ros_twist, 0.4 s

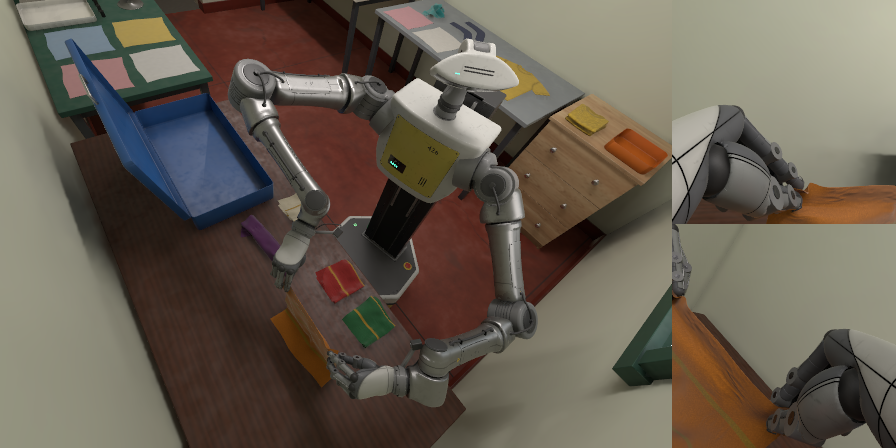R 661 -32 980, 41 11 -91, 88 23 42, 0, tips 17 44 135, 26 55 136, 7 52 135, -11 46 60. L 713 189 979, 9 -86 -50, -84 20 -50, 0, tips 17 -43 136, 27 -55 136, 7 -53 137, -11 -46 60. Base. Camera 868 184 1776, -48 -26 -84, -64 75 14

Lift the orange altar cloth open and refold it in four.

right_twist: {linear: {x: -0.053, y: 0.011, z: -0.055}, angular: {x: 0.00, y: 0.00, z: 0.00}}
right_gripper: {position: 0.000}
right_thumb: {thumb_x: 0.000, thumb_y: 0.000, thumb_z: 0.000}
right_index: {index_x: 0.000, index_y: 0.000, index_z: 0.000}
right_middle: {middle_x: 0.000, middle_y: 0.000, middle_z: 0.000}
right_ring: {ring_x: 0.000, ring_y: 0.000, ring_z: 0.000}
left_twist: {linear: {x: -0.054, y: 0.013, z: -0.054}, angular: {x: 0.00, y: 0.00, z: 0.00}}
left_gripper: {position: 0.000}
left_thumb: {thumb_x: 0.000, thumb_y: 0.000, thumb_z: 0.000}
left_index: {index_x: 0.000, index_y: 0.000, index_z: 0.000}
left_middle: {middle_x: 0.000, middle_y: 0.000, middle_z: 0.000}
left_ring: {ring_x: 0.000, ring_y: 0.000, ring_z: 0.000}
cmd_vel: {linear: {x: 0.000, y: 0.000}, angular: {z: 0.000}}
